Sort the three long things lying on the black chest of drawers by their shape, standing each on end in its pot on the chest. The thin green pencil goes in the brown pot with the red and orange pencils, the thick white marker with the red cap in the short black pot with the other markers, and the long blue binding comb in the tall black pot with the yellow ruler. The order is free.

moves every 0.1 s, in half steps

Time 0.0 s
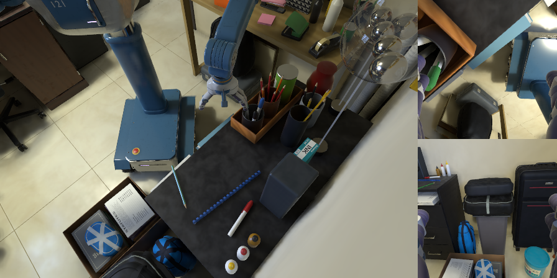C560 R254664342578505437437501422126t500425646i512574647m488574647e261610417 L500668378501600508400501500126t500575646i512426647m488426647e521596455

R505492509 L508494529503500500500
R499492508 L509488524
R501496507501502502500 L501494527
hold
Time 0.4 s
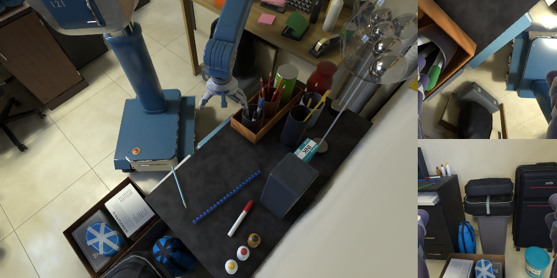C560 R253664342577506437437501423126t500425646i512574647m488574647e262610417 L499667378501600509400501500126t500575646i512426647m488426647e520586452

hold
hold
hold
hold
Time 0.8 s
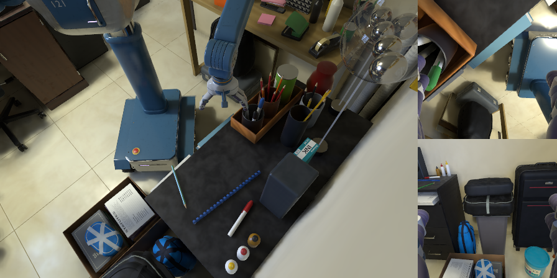C560 R253664342577506437436501423126t500425646i512574647m488574647e261610417 L500668378501600509400501500126t500575646i512426647m488426647e520586452

hold
Lt500499500i500501500m500501500
L507498525497500500500t500488500i500512500m500512500
L507502518494502499500
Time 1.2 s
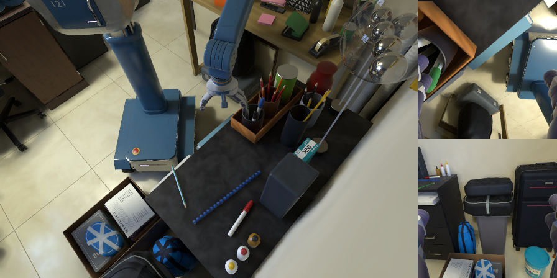C560 R253664342577506437436501423126t500425646i512574647m488574647e261610417 L500668377501600507400501500119t500569646i512433647m488433647e520586452

L505508509489506499500t500489500i500511500m500511500
L503514497482508497500t500493499i500510499m500510499
L497520487475512497500t500494500i500511500m500511500
L492522481470516498500t500494500i500511500m500511500
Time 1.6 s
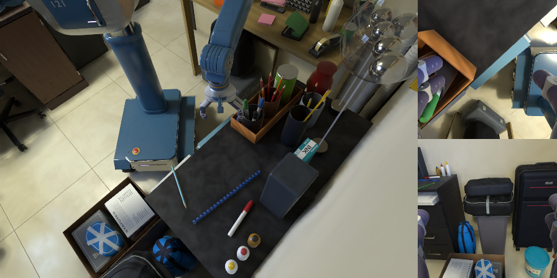C560 R253664342577506437436501423126t500425646i512574647m488574647e261610417 L498673370503600492400504507095t500559646i512446647m488446647e519585451

L485522478469518499500t500494500i500512500m500512500
L478520479467520501500t500493500i500512496m500512496
L468516482468524505500t500492500i500512492m500512492
L464512488469524507500t500492500i500513485m500513485
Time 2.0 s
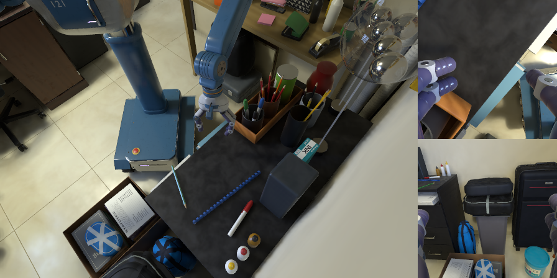C560 R253664342577506437436501423126t500425646i512574647m488574647e261610417 L491678360499595470402506521072t500551646i512461642m488461642e519585449

L458510493471526508500t500491497i500511487m500511487
L455506498475526510500t500491494i500510492m500510492
L451502503476526512500t500491490i500510497m500510497
L449500507476524512500t500489487i500512499m500512499
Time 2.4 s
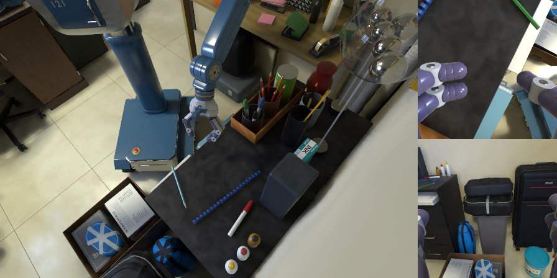C560 R253664342577506437436501423126t500425646i512574647m488574647e261610417 L481681355488589455407506536051t500540640i512472631m488472631e518585447

L452500513479522512500t500489489i500506499m500506499
L457498519483520511500t500491493i500505500m500505500
L465494520488516510500t500493497i500503500m500503500
L473492521489514509500t500494499
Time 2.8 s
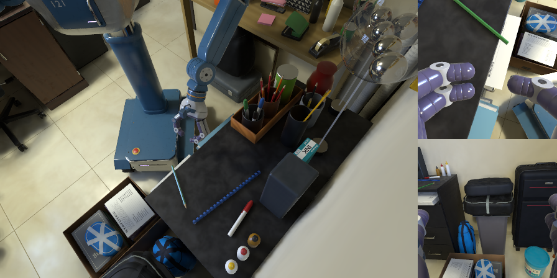C560 R253664342577506437436501423126t500425646i512574647m488574647e261610417 L468682354473580447413504550030t500528629i512481631m488481631e517583443

L487490518492508506500t500495500
L499490518495504504500t500496500
L507488518t500493498i500504498m500504498
Lt500499500i500501500m500501500
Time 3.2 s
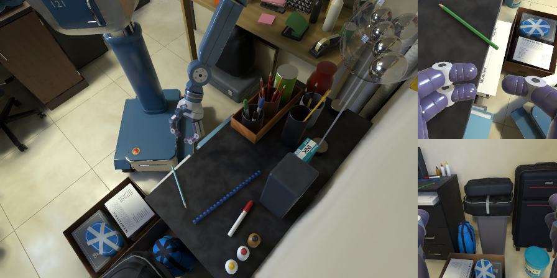C560 R253664342577506437436501423126t500425646i512574647m488574647e261610417 L464683354469578445415504553021t500521628i512483630m488483630e516581439

L515484519500500500500t500495498i500504498m500504498
L517484517t500498501i500499501m500499501
Lt500497500i500501500m500501500
Lt500500501i500498501m500498501
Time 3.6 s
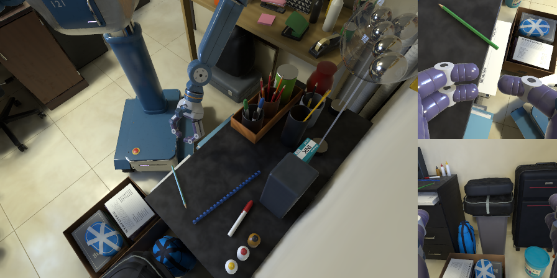C560 R253664342577506437436501423126t500425646i512574647m488574647e261610417 L464682354469578446415504553017t500519629i512484630m488484630e516581439

L518486516497504497500t500500501
L523490512497512490500
L529496507495526478500
L534500501495540468500
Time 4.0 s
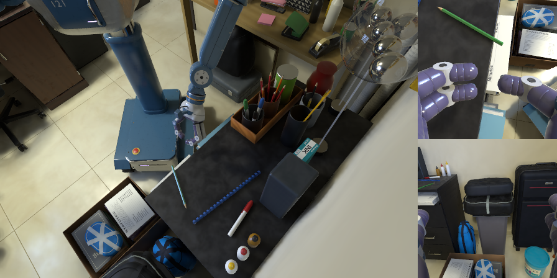C560 R253664342577506437436501423126t500425646i512574647m488574647e261610417 L467684353471580448425514564019t500519629i512483630m488483630e514578436

L535504492493554459500
L532506485492568455500
L523506481494582454500
L511508478500592452500
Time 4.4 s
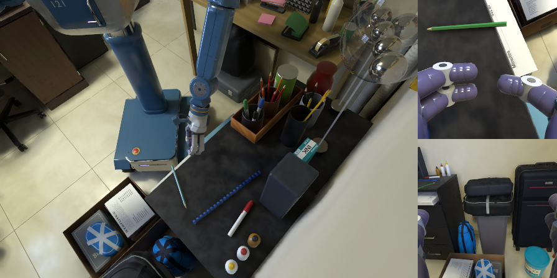C560 R253664342577506437436501423126t500425646i512574647m488574647e261610417 L470689347473587458476536590019t500519629i512482630m488483630e503570420

L500516477506598444500
L482520474505600445500
L462526472504600453500
R505492509 L450528473506594462500
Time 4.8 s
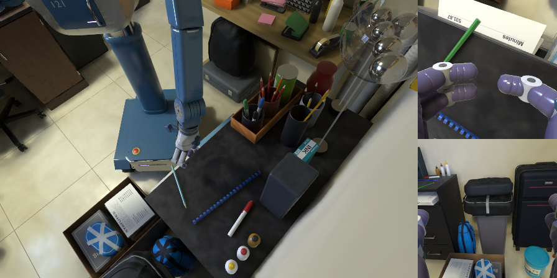C560 R253664342577506437436501423126t500425646i512574647m488574647e261610417 L465695340484596478554527580019t500519629i512482630m488483630e479567399

L445528480505586468500
L447526486506576475500
L455522492506558482500
L466516496504542486500
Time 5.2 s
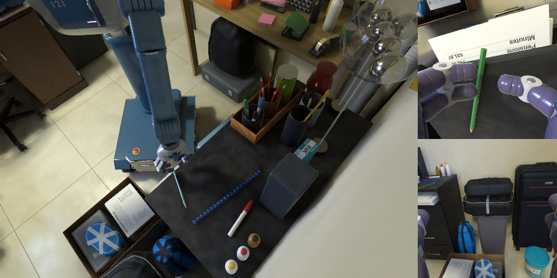C560 R253664342577506437436501423126t500425646i512574647m488574647e261610417 L454701337493599490590511542019t500519629i512482630m488483630e458571388

L483508501501522494500
L495500504499508498500
L501498504
hold
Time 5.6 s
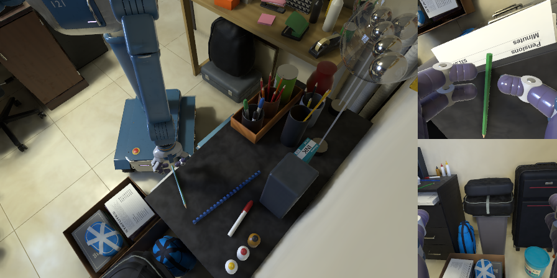C560 R253664342577506437436501423126t500425646i512574647m488574647e261610417 L452702337494599490593510536019t500519629i512482630m488483630e454572387

L503498503
hold
hold
L504496505500500500500
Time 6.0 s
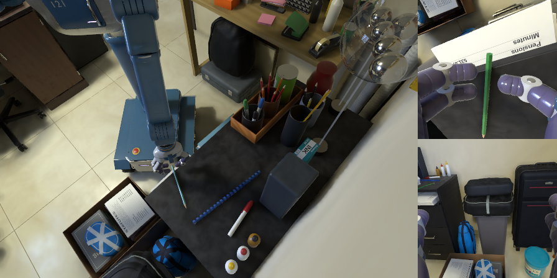C560 R253664342577506437437501423126t500425646i512574647m488574647e261610417 L452702337494599490593510536019t500519629i512482630m488483630e454572387

hold
L502496506
hold
hold
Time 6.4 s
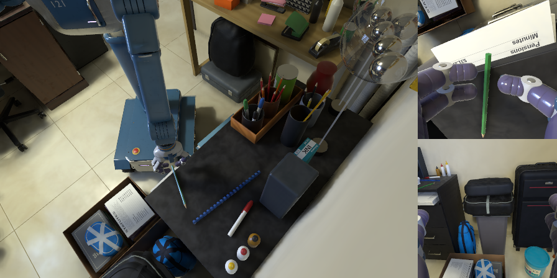C560 R253664342577506437437501423126t500425646i512574647m488574647e261610417 L452702337494599490593510536019t500519629i512482630m488483630e455572387

hold
L501500504
L500504503
L498508501
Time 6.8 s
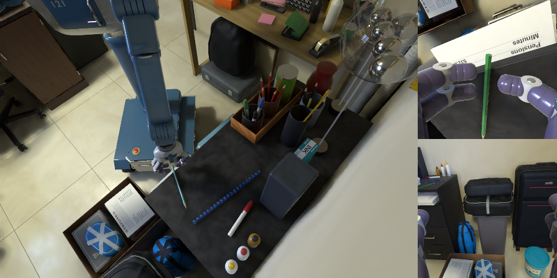C560 R253664342577506437436501423126t500425646i512574647m488574647e261610417 L452702337494599490593510536019t500519629i512482630m488483630e455572387

L498510501
L498510501
L498508501
L498508501
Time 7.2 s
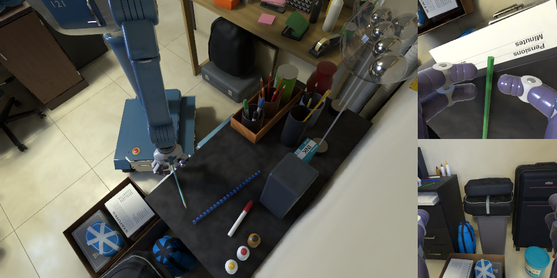C560 R253664342577506437436501423126t500425646i512574647m488574647e261610417 L452705336494599490593510536019t500519629i512482630m488483630e454575386

L500510503
L501510504
L501508504
L501508504
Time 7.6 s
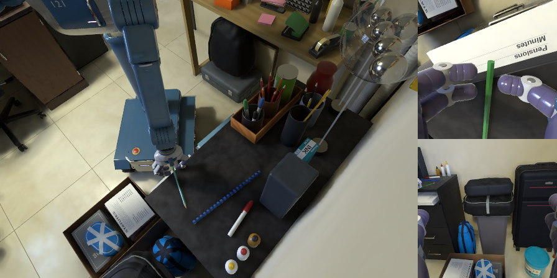C560 R253664342577506437436501423126t500425646i512574647m488574647e261610417 L451707336494599490593510536019t500519629i512482630m488483630e453577386

L501510504500502500500
L501510504
L499496506500500500500
L500496503t500501501
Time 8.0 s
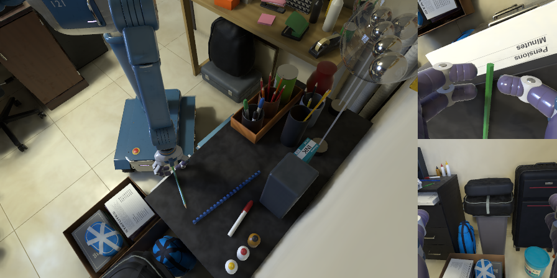C560 R253664343577506437436501423126t500425646i512574647m488574647e261610417 L451708336494599490593510536019t500519629i512482630m488483630e453578385

L501498502t500501501
hold
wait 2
Lt500495500i500504500m500504500
Li500505500m500505500
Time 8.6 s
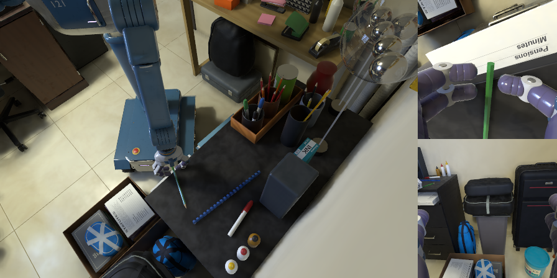C560 R253664342577506437437501423126t500425646i512574647m488574647e261610417 L451708336494599490593510536018t500519629i512483630m488483630e453578385

Lt500495500
Lt500497500i500505500m500505500
Lt500497500i500505500m500505500
Lt500497500i500505500m500505500
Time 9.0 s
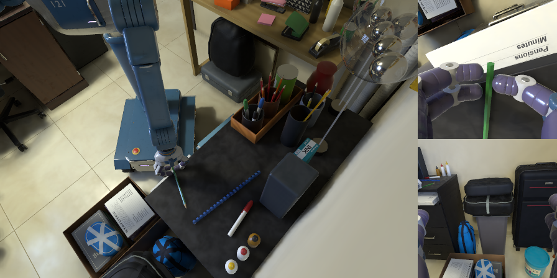C560 R253664342577506437436501423126t500425646i512574647m488574647e261610417 L451708336493599490593510536007t500513629i512489630m488489630e453578385

Lt500496500i500505500m500505500
Lt500496500i500505500m500505500
Lt500499500m500504500
Lt500499499i500501499m500501499
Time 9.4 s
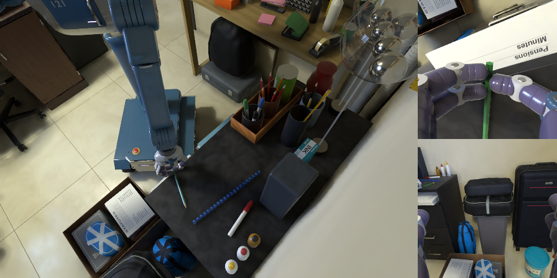C560 R253664342577506437436501423126t500425646i512574647m488574647e261610417 L451708336493599490593510536001t500511630i512493631m488493631e453578385

Lt500497497i500502497m500502497
Lt500495496i500503497m500503497
Lt500496497
Lt500495497i500504498m500505498
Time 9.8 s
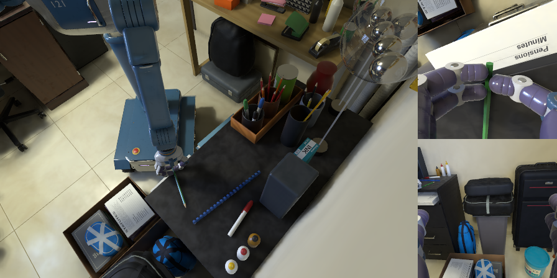C560 R253664342577506437437501423126t500425646i512574647m488574647e261610417 L451708336493599490593510536001t500510629i512493630m488492630e453578385

hold
hold
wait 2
L503492503i500505498m500505497
L503484503t500494497
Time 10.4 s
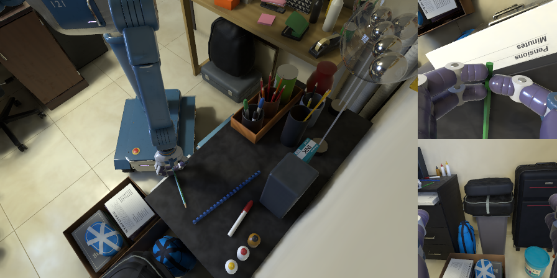C560 R253664342577506437437501423126t500425646i512574647m488574647e261610417 L452708336493599490593510536001t500511629i512493630m488493631e453577385

L503474507505502496500
L507470512511504494500
L517466517517506492500i500505497
L526462523522508490500m500506497
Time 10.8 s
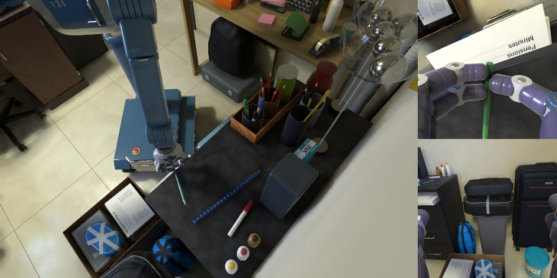C560 R253664342577506437436501423126t500425646i512574647m488574647e261610417 L453702338497600497594504533000t500510629i512493631m488493631e453573387

L537456530527510486500
L543448535530510483500
L552440535532510482500
L556438537535512482500
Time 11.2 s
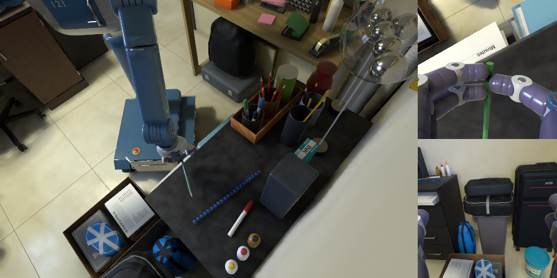C560 R253664342577506437437501423126t500425646i512574647m488574647e261610417 L462692345508598518596488525000t500510630i512493631m488493631e455569388

L560434536535514482500
L564432538535514482500
L567432536533512484500
L570430536534514485500
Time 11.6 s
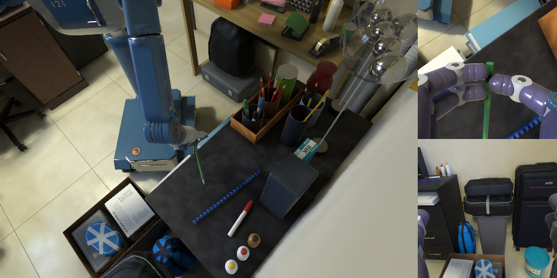C560 R253664342577506437437501423126t500425646i512574647m488574647e261610417 L473680351520591537596474513000t500510630i512493631m488493631e458566390

L571428538533516486500
L573428536533516486500
L574428535533516487500
L574428535533516486500
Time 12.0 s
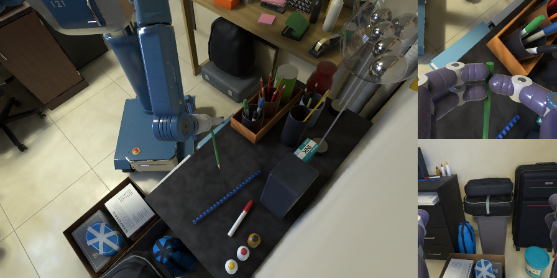C560 R253664342577506437437501423126t500425646i512574647m488574647e261610417 L491663359534576555593464492000t500510630i512493631m488493631e463564393

L574428535531516488500
L577428535531516491500
L579428534532518492500
L579430534532520492500
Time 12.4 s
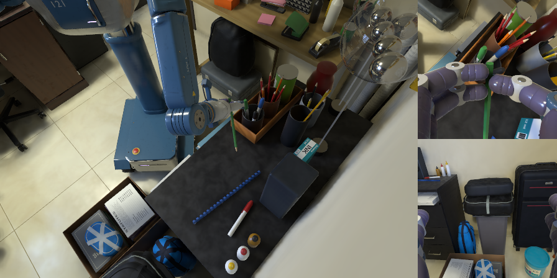C560 R253664342577506437437501423126t500425646i512574647m488574647e261610417 L507648365546560565589462473000t500510630i512493631m488493631e470563396

L579430534532520492500
L577434535532520492500
L577436535532522495500
L576440534533522496500
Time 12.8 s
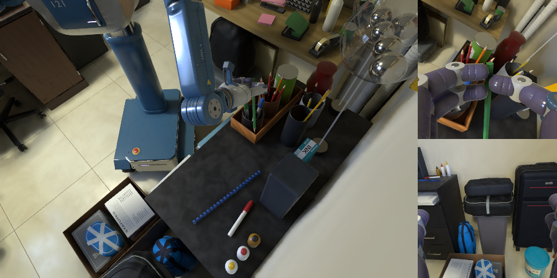C560 R253664342577506437437501423126t500425646i512574647m488574647e261610417 L523634371558543569581467452000t500510630i512493631m488493631e477560401

L576442534533522496500
L572448535533524499500
L567454536534524501500
L563462537534524501500
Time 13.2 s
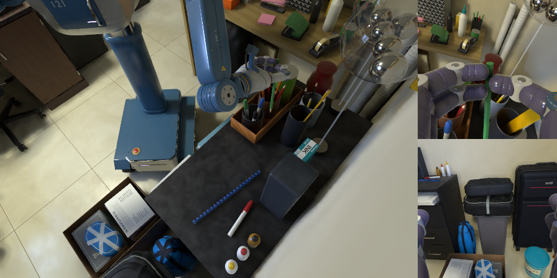C560 R253664342577506437437501423126t500425646i512574647m488574647e261610417 L539623377570527566571480432000t500510630i512493631m488493631e486559409

L556472535532524502500
L549480532531524503500
L541490531532524505500
L532498533529522505500
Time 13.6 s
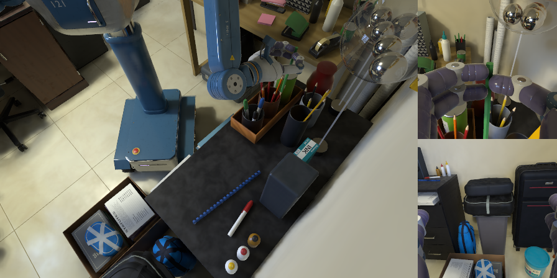C560 R253664342577506437437501423126t500425646i512574647m488574647e261610417 L549619382581516557557500418000t500510630i512493631m488493631e495559418

L522504531527518504500
L516506526521514504500
L511502520516510500500
L508498517510506500500
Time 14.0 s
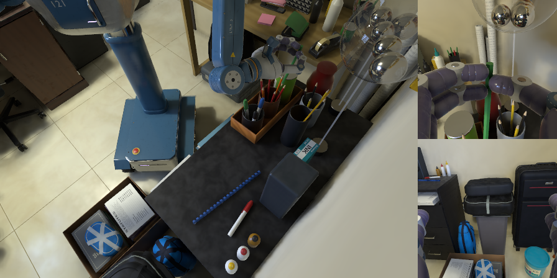C560 R253664342577506437437501423126t500425646i512574647m488574647e261610417 L553620385586511549548513413000t500510630i512493631m488493631e502562424

hold
hold
hold
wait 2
L502494512
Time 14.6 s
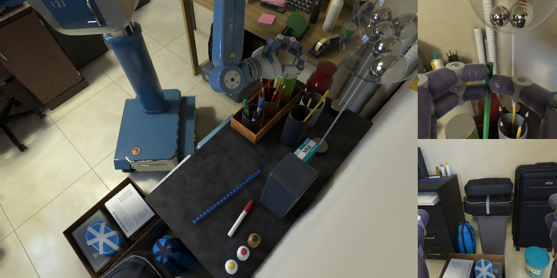C560 R253664342577506437436501423126t500425646i512574647m488574647e261610417 L553620385587509548546516413000t500510630i512493631m488493631e502563425

hold
hold
hold
L503504510503498497500t500496497m500505496
L503516513505498496500t500496498i500503498m500504497
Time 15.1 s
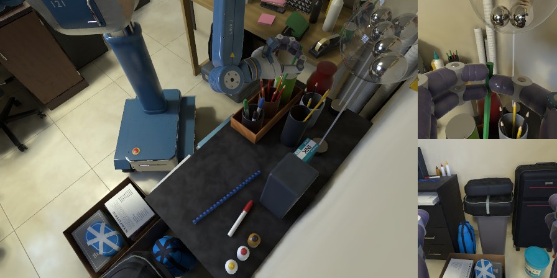C560 R253664342577506437436501423126t500425646i512574647m488574647e261610417 L553621386587508548546516413000t500510630i512493631m488493631e502563424

L501536514505498496500t500497498
L500554516505496496500i500502499
L497568515m500503498
L495574517t500498499
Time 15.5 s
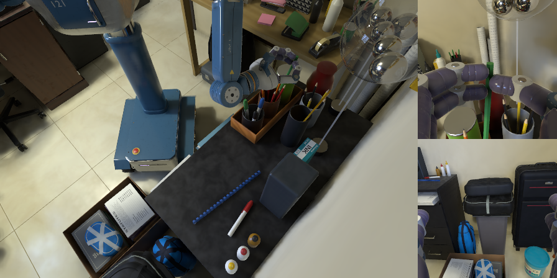C560 R253664342577506437436501423126t500425646i512574647m488574647e261610417 L552632387587504550548517414000t500511630i512493631m488493631e499568416

L494578518
L494576518
L495568517
L497558512501500502500
